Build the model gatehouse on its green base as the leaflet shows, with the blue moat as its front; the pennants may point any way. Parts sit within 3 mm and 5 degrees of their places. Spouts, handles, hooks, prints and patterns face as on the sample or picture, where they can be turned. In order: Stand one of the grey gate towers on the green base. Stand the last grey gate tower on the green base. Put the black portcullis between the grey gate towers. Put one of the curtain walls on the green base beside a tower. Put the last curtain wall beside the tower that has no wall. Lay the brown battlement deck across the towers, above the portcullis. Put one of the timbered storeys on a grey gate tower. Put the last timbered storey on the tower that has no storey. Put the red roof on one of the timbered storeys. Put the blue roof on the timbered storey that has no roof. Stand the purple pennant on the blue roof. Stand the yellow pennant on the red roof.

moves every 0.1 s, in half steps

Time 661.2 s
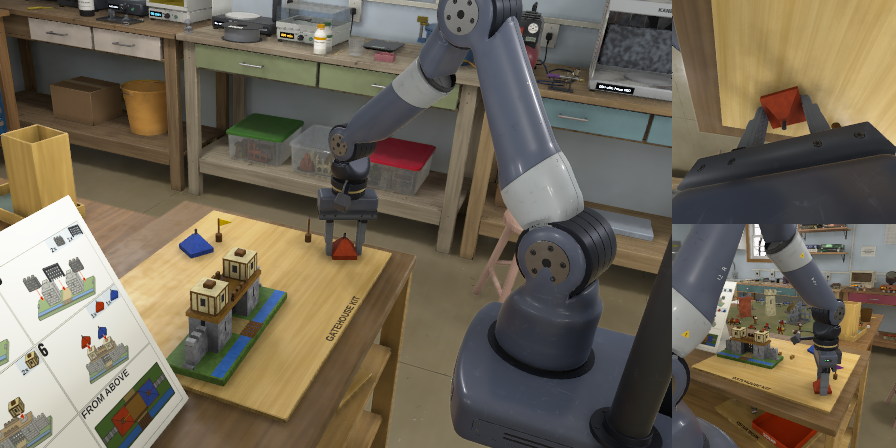C527 R514650524500600500401500486048e554528488

R501500498500500500493
R503500499502500501504
hold
R499492497500500500500
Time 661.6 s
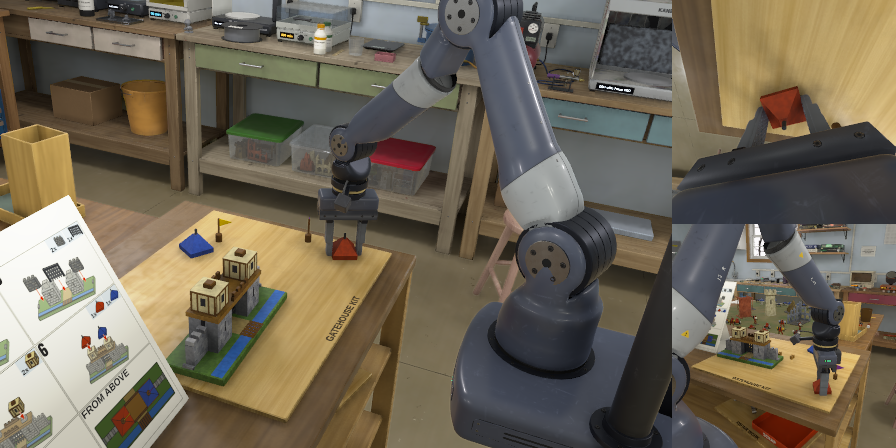C527 R514650524500600500401500486048e554528487

R497478493
R489462484500502500500
R480450468500506500500
R470444450500508500500
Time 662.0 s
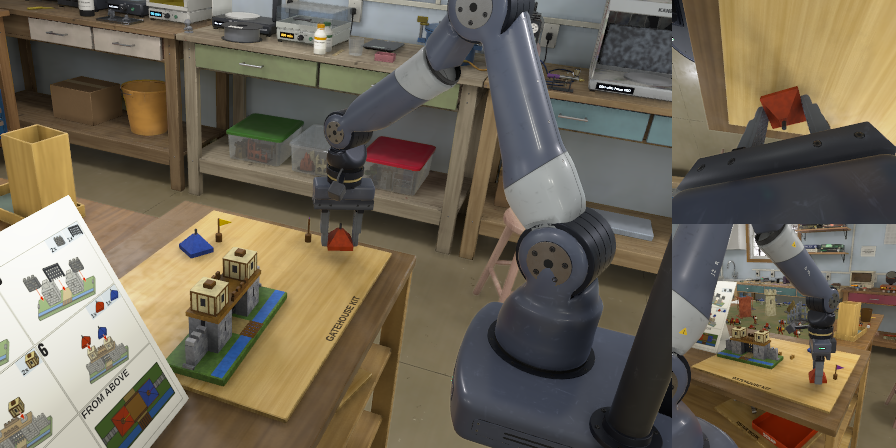C527 R511642519500600500401500489048e557525482

R463442439498510499500
R456446430498510499500
R452448425499512502500
R452452425499512502500
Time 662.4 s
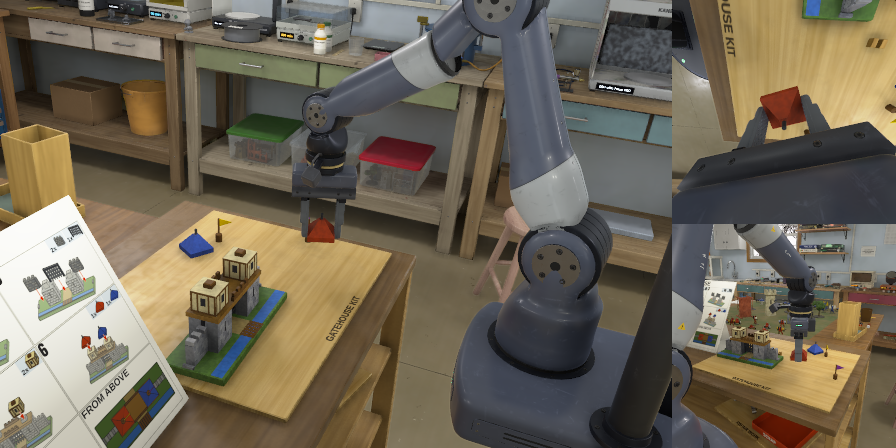C527 R501630503500600500400500497048e559520472

R452454425500512500500
R452458423498512499500
R450460421497512501500
R450464421499512502500
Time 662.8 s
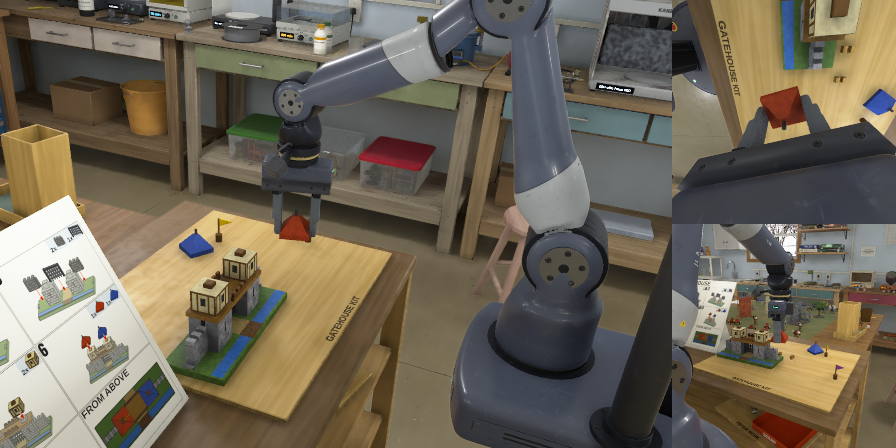C527 R490621486500600500400500507048e559519465

R450466421500512500500
R450468421500512500500
R448470418499512502500
R447474415497512501500
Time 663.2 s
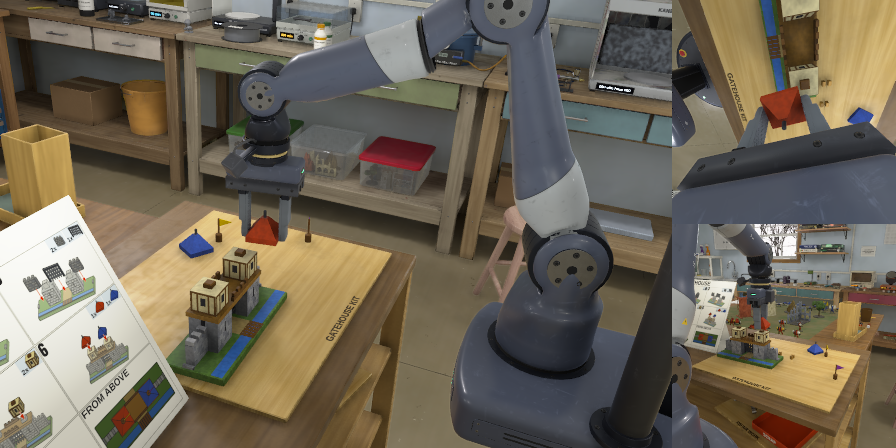C527 R481615470500600500401500515048e555520458

R448478418498514499500
R448486418500514500500
R448496418499512502500
R455508429499510502500
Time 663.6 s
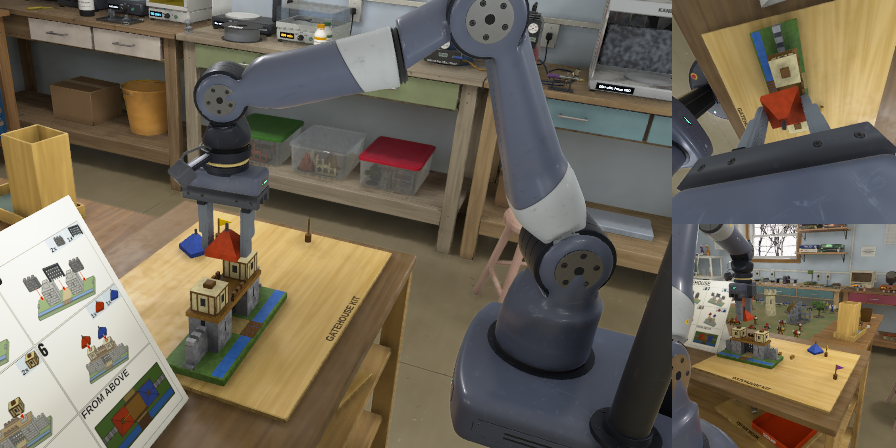C527 R468612449500600500403500526048e547524452

R466520448499508502500
R480526468499506502500
R492522486
R501514498
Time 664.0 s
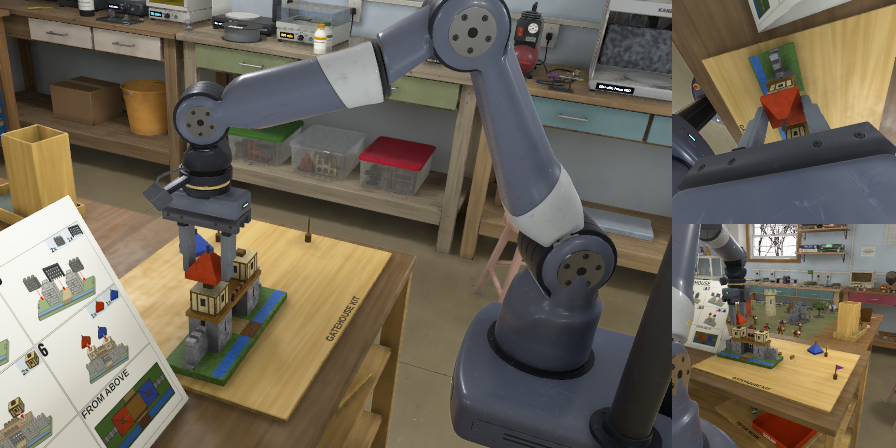C527 R464617443500600499404500529048e542527449

R503506502
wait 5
R503498502
hold
hold
hold
R502504501
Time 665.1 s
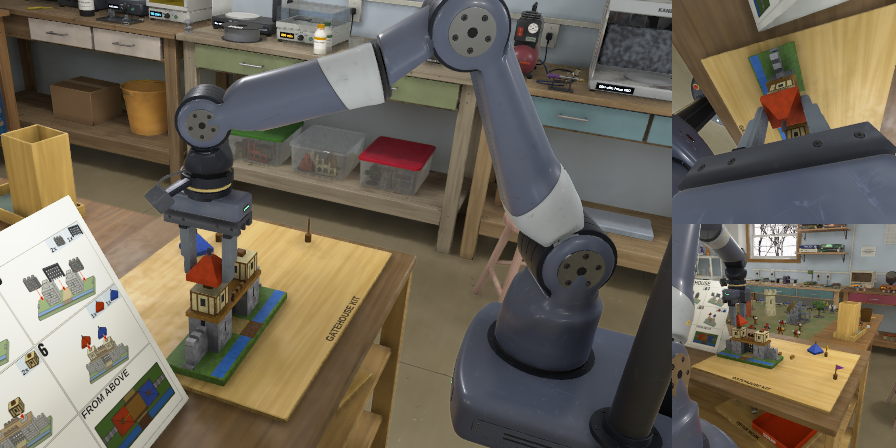C527 R464618443500600499404500529048e542527449

R502510501
R502512501
R502510501
R502508501
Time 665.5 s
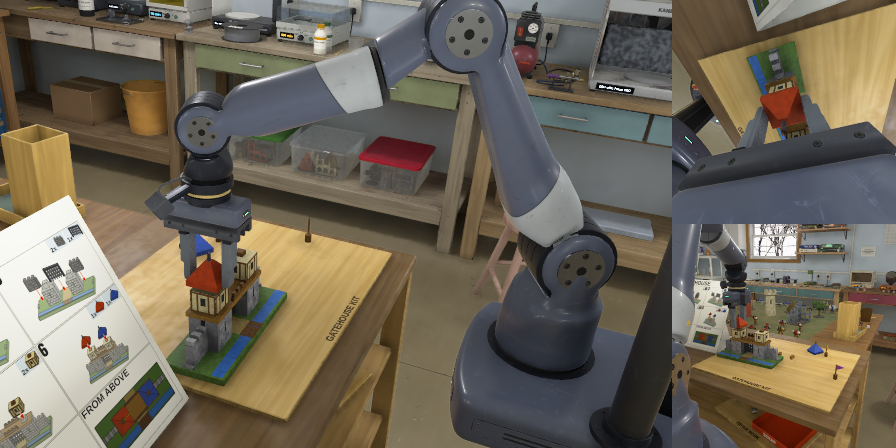C527 R464620443500600499404500529048e541528449

R503506502
R503506502
R502506501
hold
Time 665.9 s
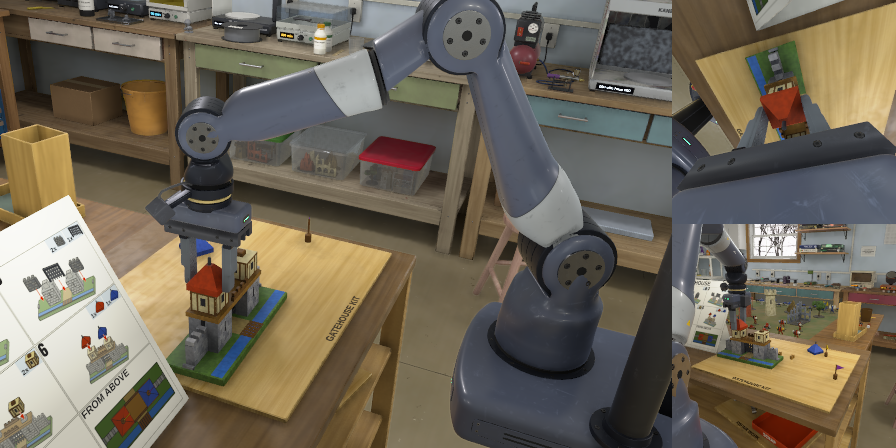C527 R464622444500600499404500529048e540528449

hold
R502498501500500500510
R502498501500500500509
hold
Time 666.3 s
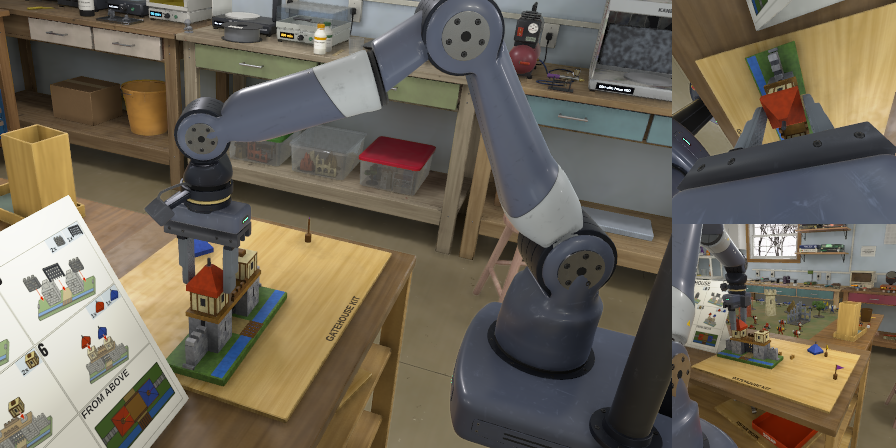C527 R464622444500600499404500529057e540528449

hold
R503496502
R503484502
R502468501
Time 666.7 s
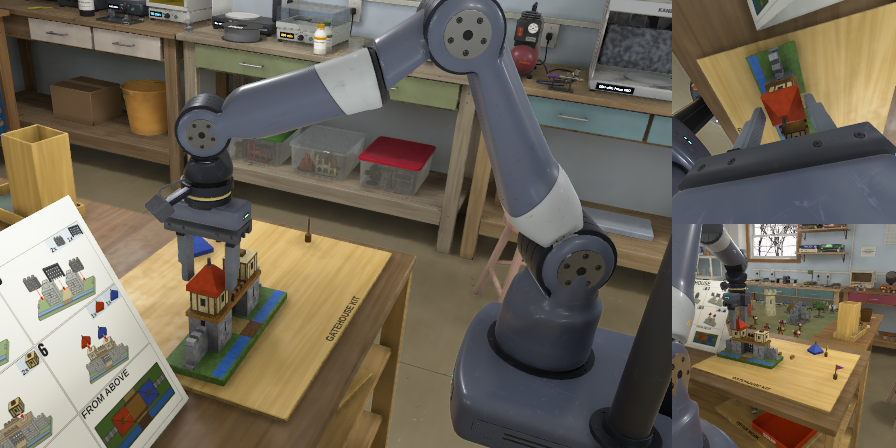C527 R464620444500600499404500529057e540528449

R502446501
R500434507500502500510
R492442535500508500500
R482466569500516500500
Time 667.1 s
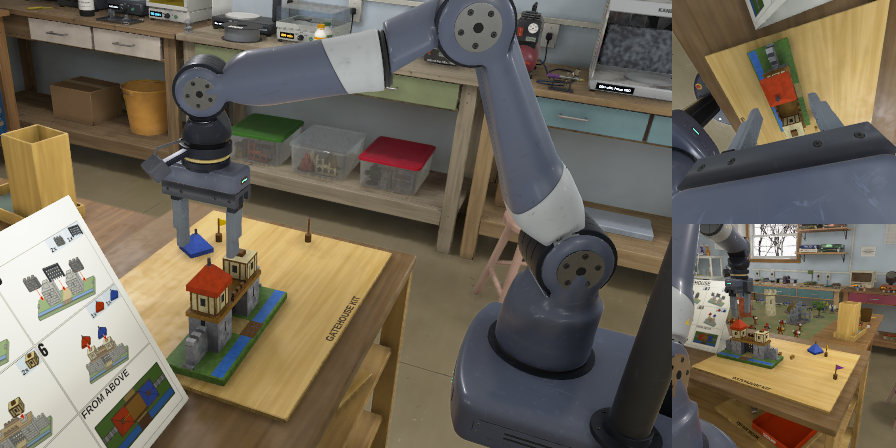C527 R462608448500600500406500533067e543526451

R478492592500520500500
R477512597500522500500
R475524596500522500500
R475530596500522500500
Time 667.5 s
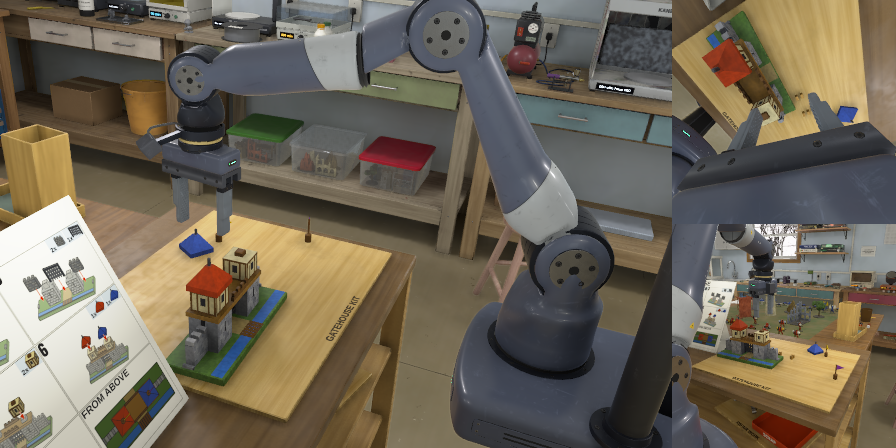C527 R456611469500600499412501548067e538530459

R476532594500520500500
R478534595502520501500
R476536594502520501500
R477536589502520501500
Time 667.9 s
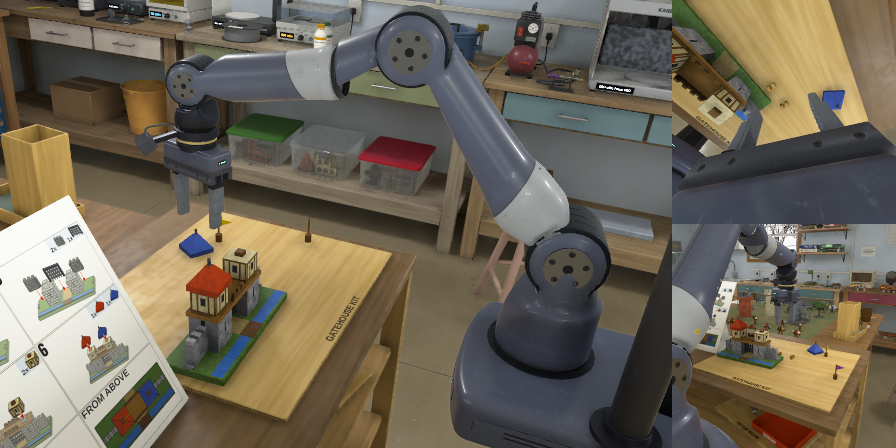C527 R450619489500600499421500561067e530538468

R479540590500522500500
R480540589500520500500
R478544588502520501500
R479546582502518501500
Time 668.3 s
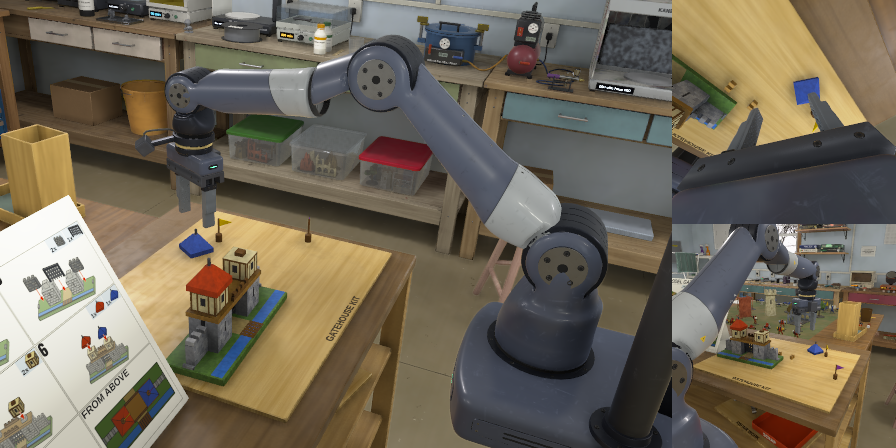C527 R446627506500600499430501571067e523550479

R485542566502516501500
R489536547500512500500
R493526526
R498520515502502501500
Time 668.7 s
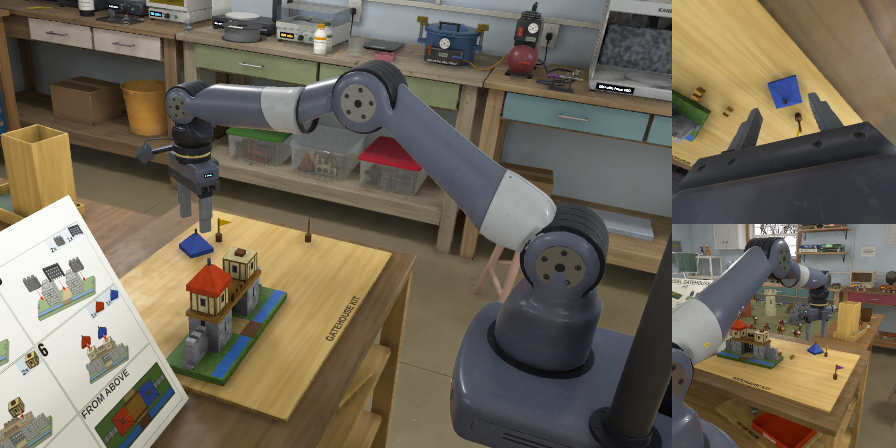C527 R442636518500600499436501577067e518561485

R500508504
hold
hold
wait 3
R501498498
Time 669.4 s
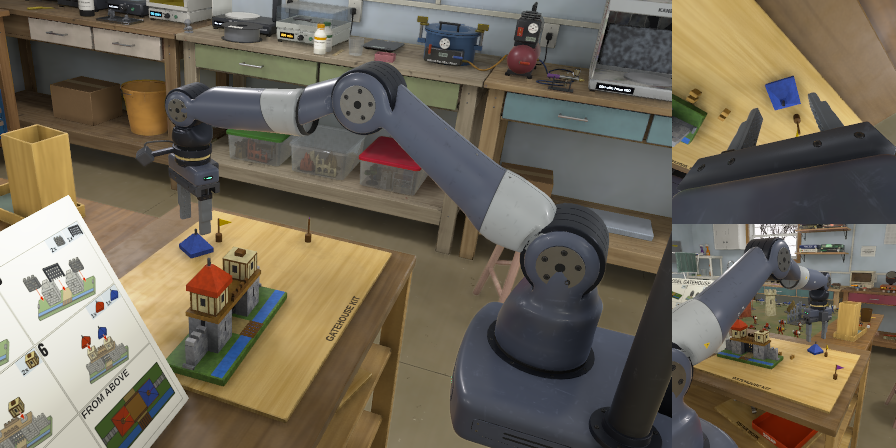C527 R442637518500600500436500577067e518561485

hold
hold
hold
R503514499
R504530500
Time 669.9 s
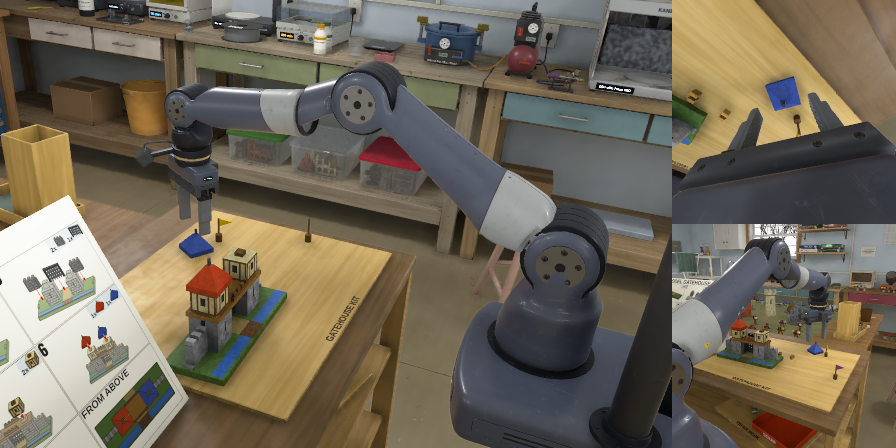C527 R442638518500600500436500577067e518561485

R504542500
R503544499
R501538498
R501526498500502500493
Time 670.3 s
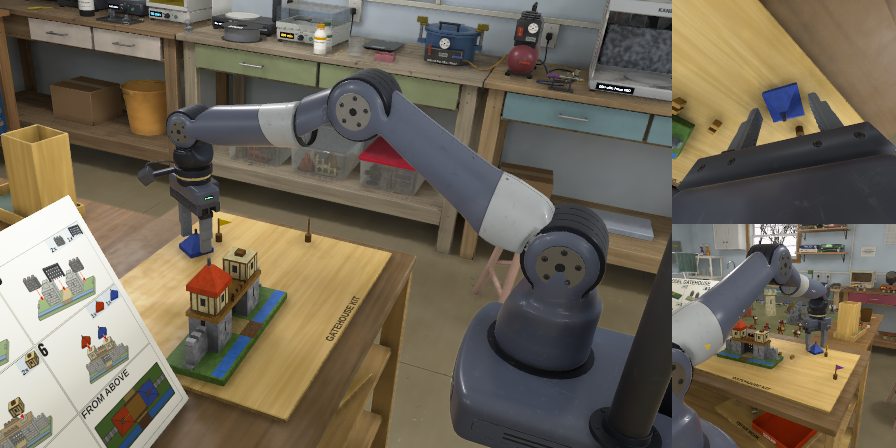C527 R442647518500600500436500577067e517564486

R502516501
R502510501499500502493
R503502499499500502493
R503498499500500500500
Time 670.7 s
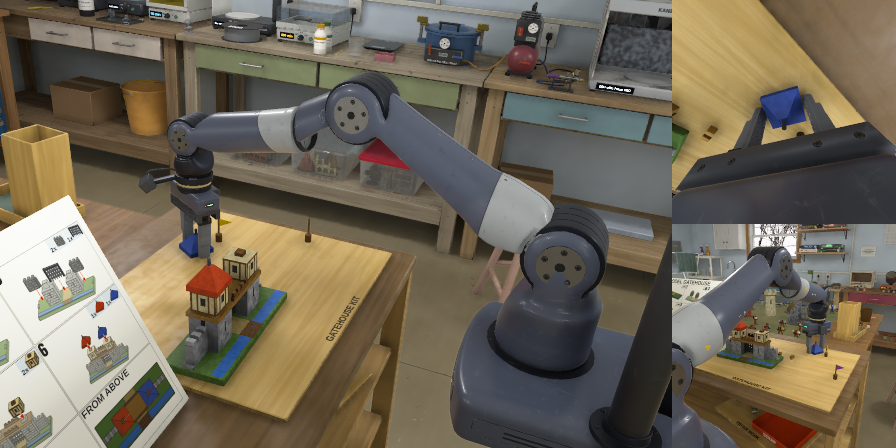C527 R442650518500600500437500578053e516565486

R502498501500500500493
hold
R503498499500500500493
hold
R501496498500500500493
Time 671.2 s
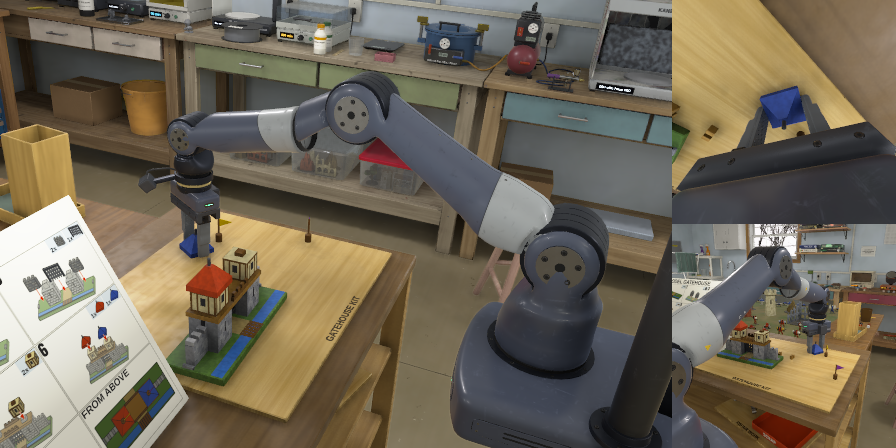C527 R442650518500600500437500578048e516565486

R503486495500498500504
R509472486500496500500
R517456473500490500500
R524446461500486500500
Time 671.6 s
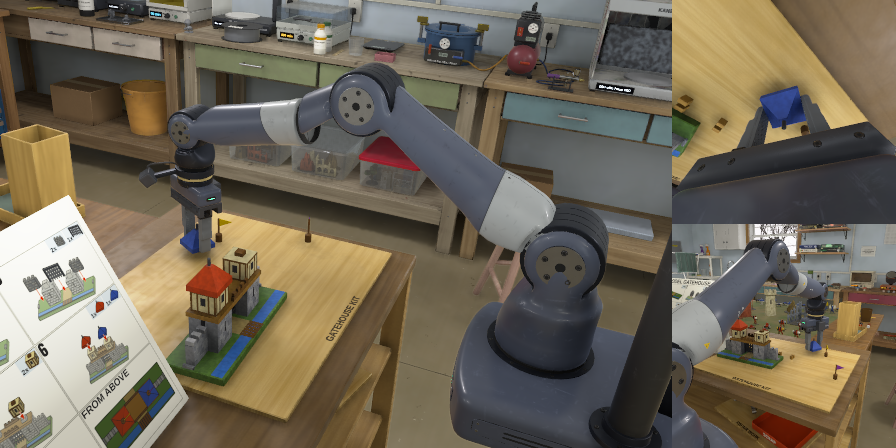C527 R444645515500600500434500575048e518560484

R530438448500482500500
R537434438500478500500
R540436433500478500500
R541438431498478499500
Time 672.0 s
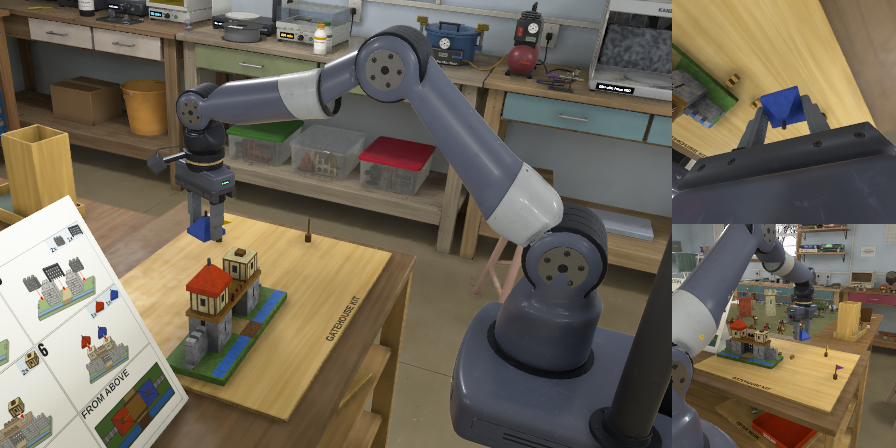C527 R451631502499600500423499564048e527544476

R539442430498476499500
R540444428500476500500
R544444426500476500500
R544450426498474499500
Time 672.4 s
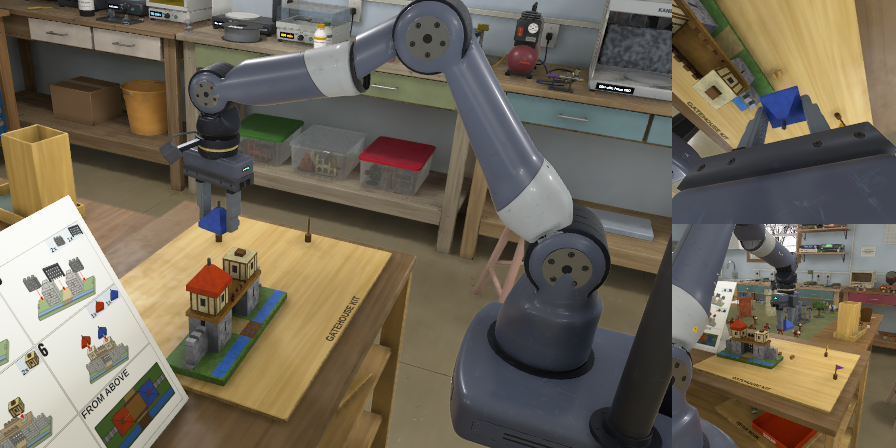C527 R460619486500600500413499549048e537532467

R545460424498474499500
R545470424500474500500
R538492436500478500500
R527514458498486499500
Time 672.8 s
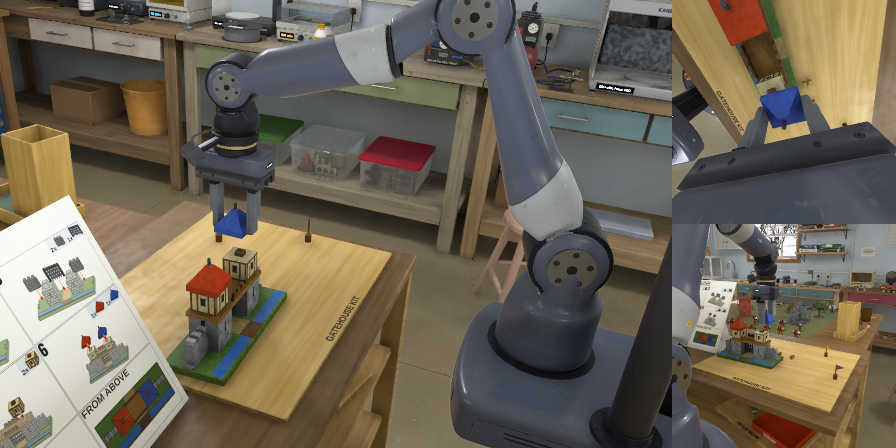C527 R470614471500600500405500532048e547524460

R514522478498492499500
R505518492
hold
R502502501
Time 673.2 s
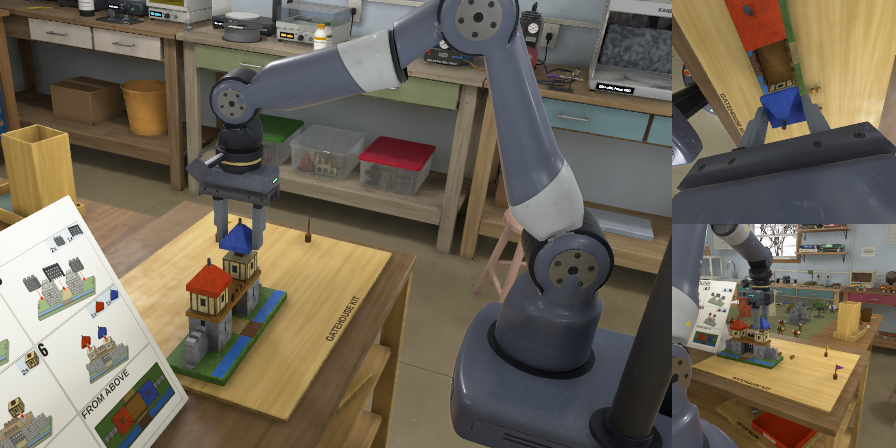C527 R471618468500600500404500529048e547524459

hold
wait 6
R501506503
R502512504
R503512502
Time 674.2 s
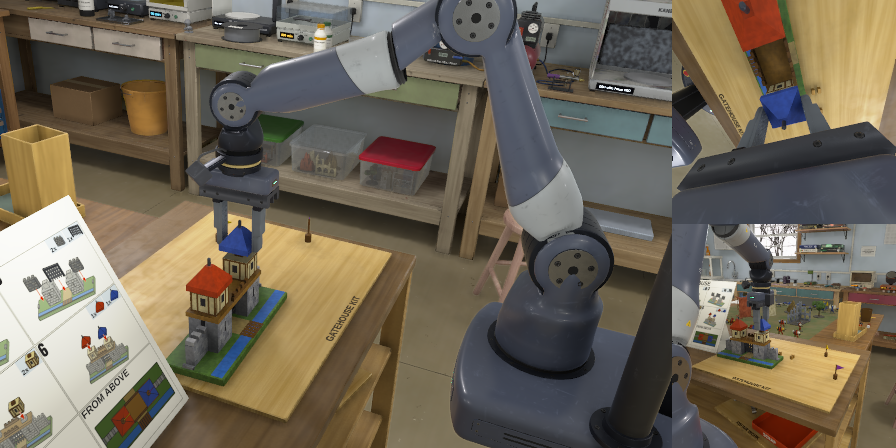C527 R471619468500600500404500529048e546525459

R503510499
R502508501
R502508501
R502506501
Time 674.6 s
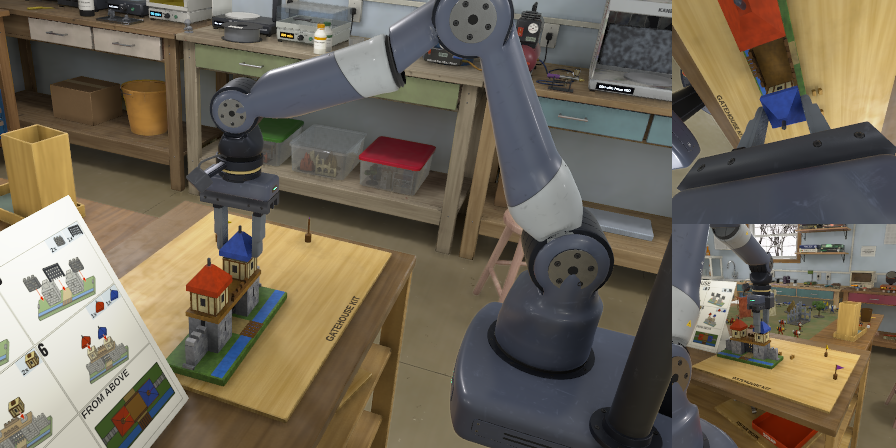C527 R471621468500600500404500529048e545525459

R503506499
hold
hold
hold
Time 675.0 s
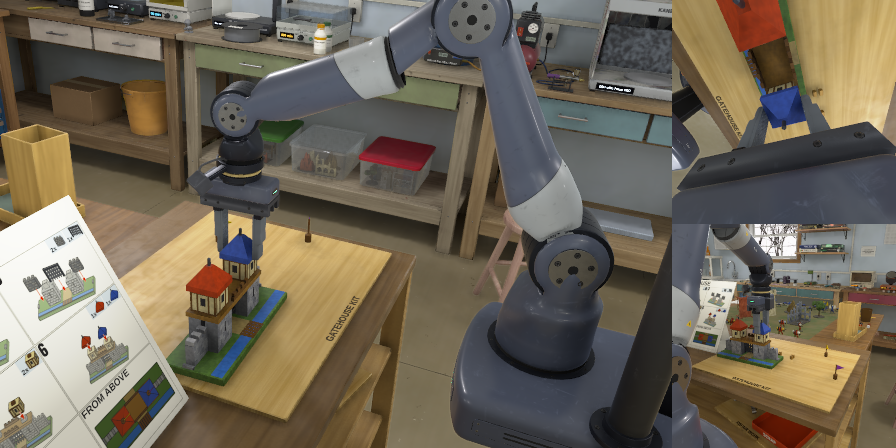C527 R471622468500600500404500529048e545525459

R502500501500500500510
R502500501500500500509
hold
hold
R502490501
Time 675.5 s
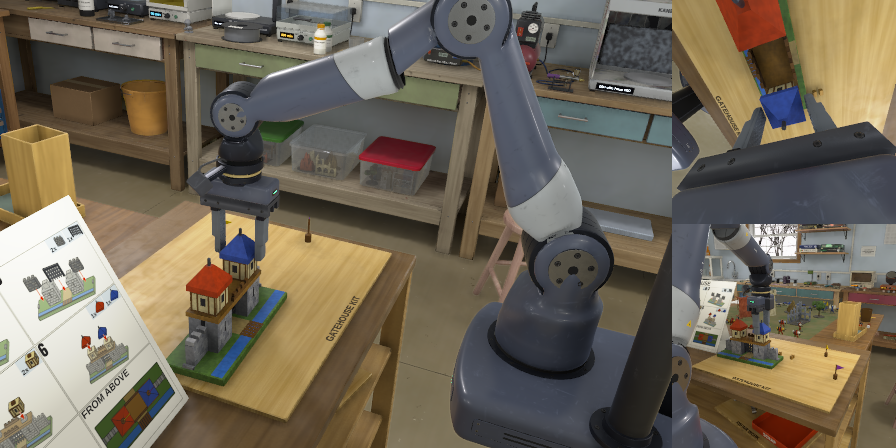C527 R471622468500600500404500529057e545525459

R502474501
R502452501
R502434501
R512438522500500500493
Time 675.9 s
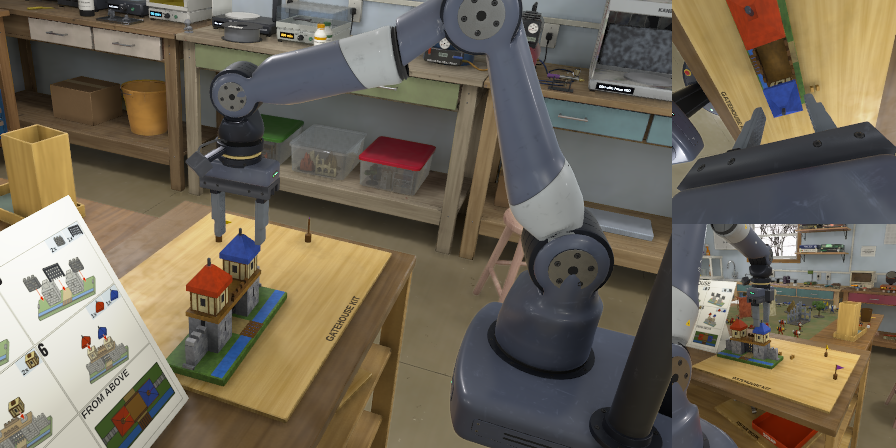C527 R471613468500600500404500529057e548523458

R526466561
R535494591
R540514598500498500493
R542524599
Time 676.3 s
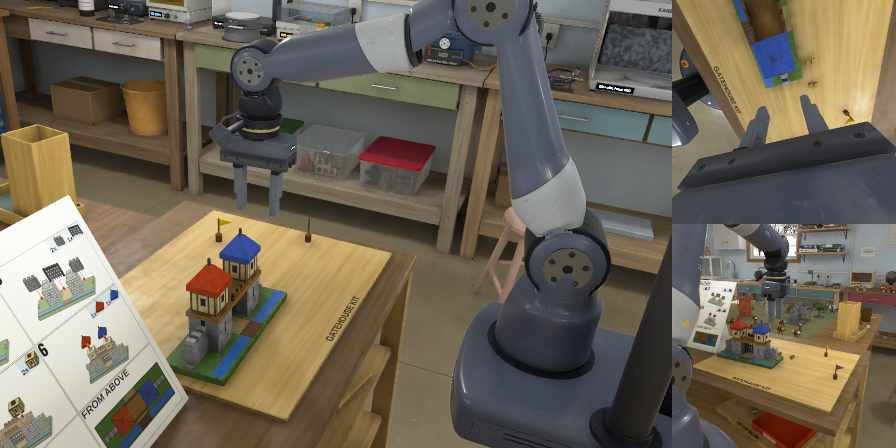C527 R476610482500600500404500529046e553522464

R540528598500500500493
R538532594500500500500
R538534594500498500495
R539536595
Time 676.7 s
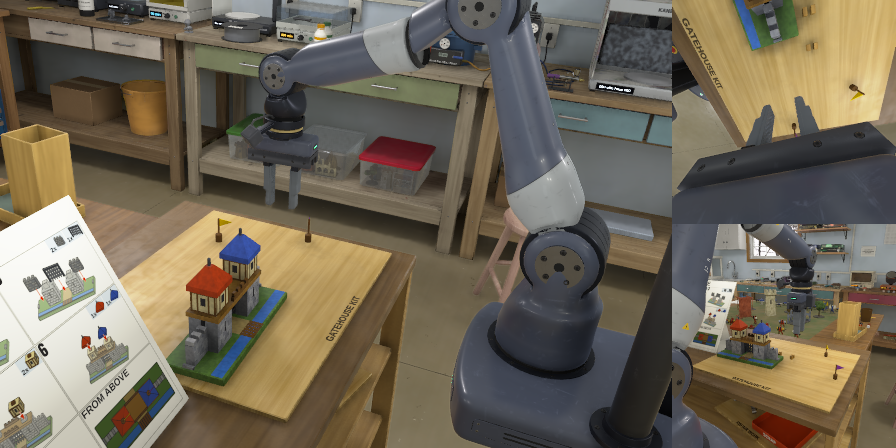C527 R484616503500600499404500528032e553523472

R537538592
R535544591
R536550589
R530548576
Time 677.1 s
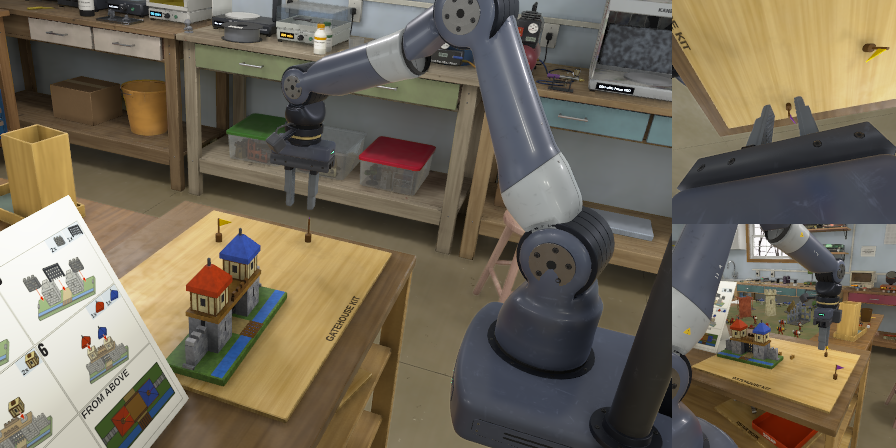C527 R493627526500600499404500527031e552527483

R524544555
R515534533
R508526517
R503516507
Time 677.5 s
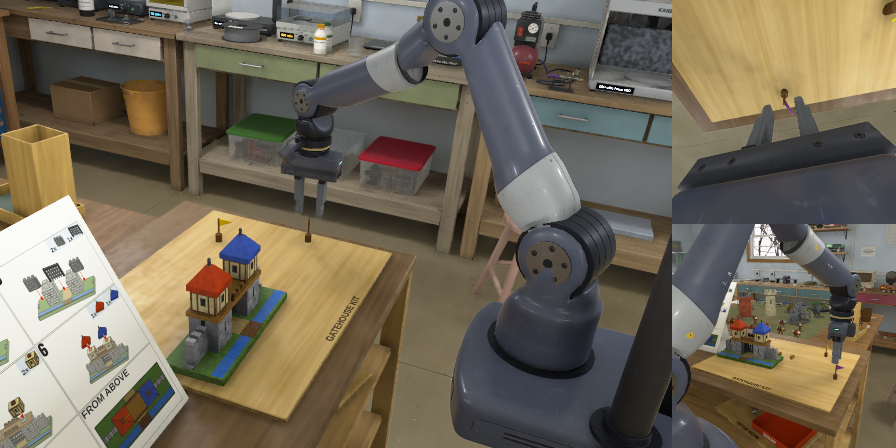C527 R496635535500600499404500527031e550531489

hold
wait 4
R501498498
hold
hold
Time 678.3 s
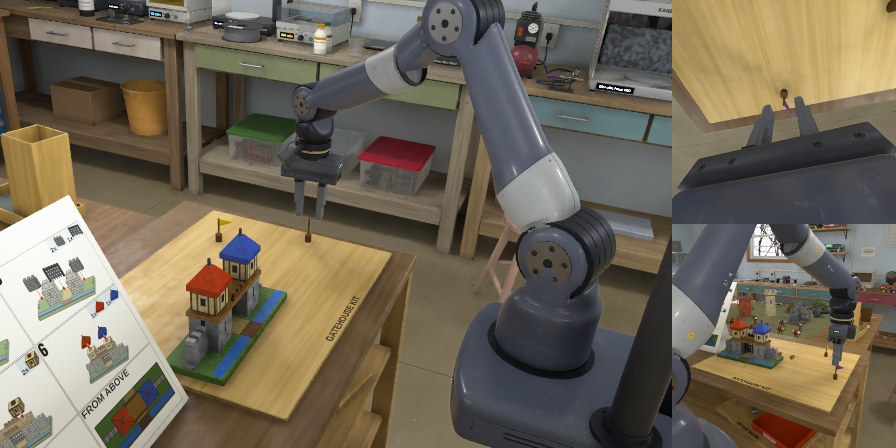C527 R496636535500600499404500527031e549532490

hold
R501514498502498501500
R501532498
R501544498
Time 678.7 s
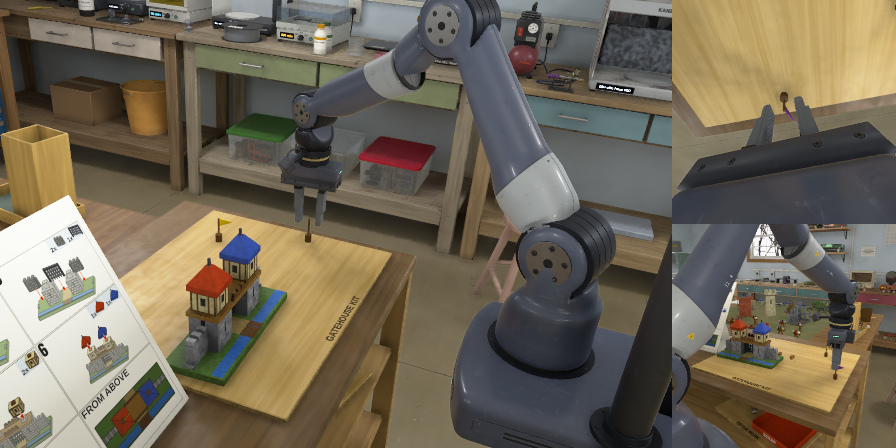C527 R496640535500600500404500526031e548533490

R502548501
R503542499
R503530499500500500493
R501516498
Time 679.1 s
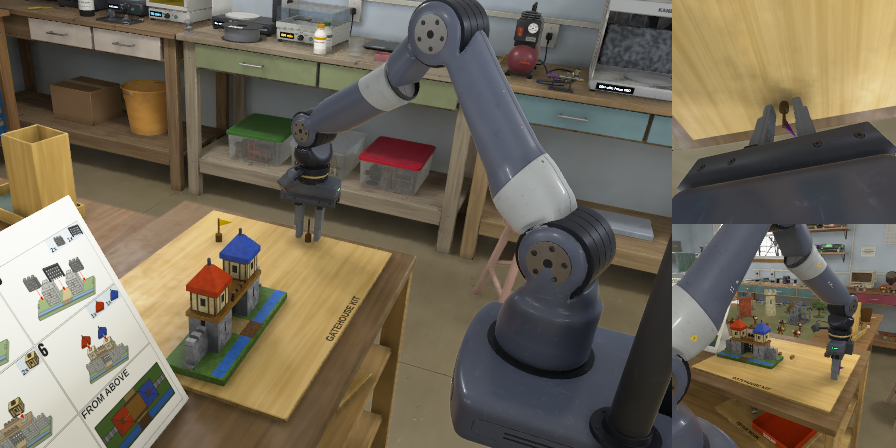C527 R496649535500600500404500526024e545536493

R501510498500500500493
R501504498500500500493
R502500501500500500493
R502498501502500501493
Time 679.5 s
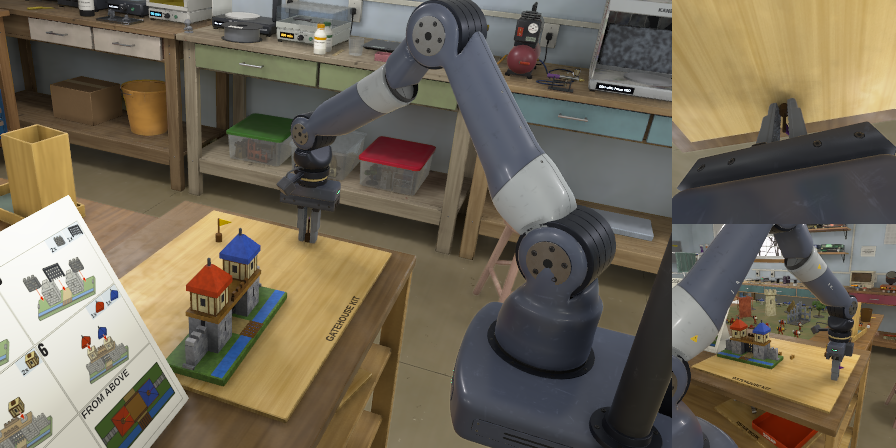C527 R496650535500600500404500526013e545537494

R503498499500500500495
R501498498500500500500
R500500500500500500495
R501498498500500500504
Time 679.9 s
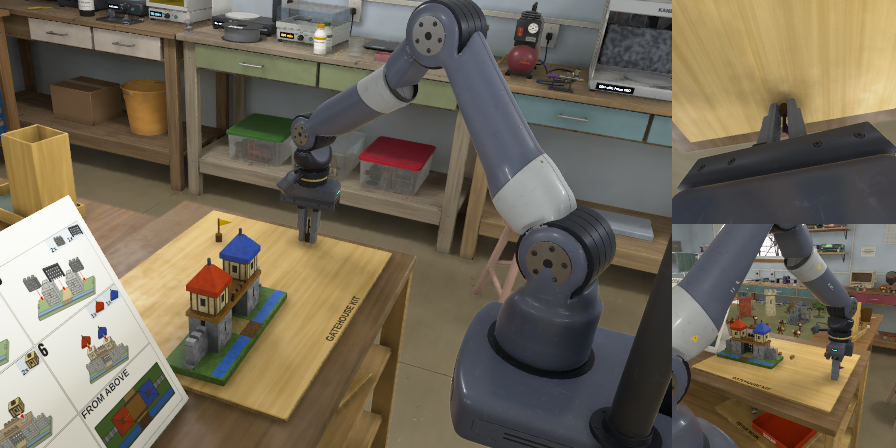C527 R496650535500600500404500526012e545537494

R500486493
R495472485
R489458469
R485448453
